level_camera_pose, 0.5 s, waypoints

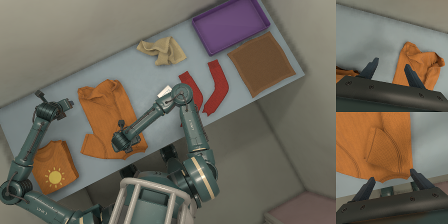R -182 1182 5, -1 100 -4, 92 3 40, 96. L -472 1110 171, -13 96 24, 89 1 45, 71. Base. Camera 2061, 0 99 13, 100 0 0
R455796251499600496592503540096 L382777293487596524589501545071 B500500500

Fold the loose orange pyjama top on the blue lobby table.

R451786286493599512560495580096 L385788304484595529589501545042
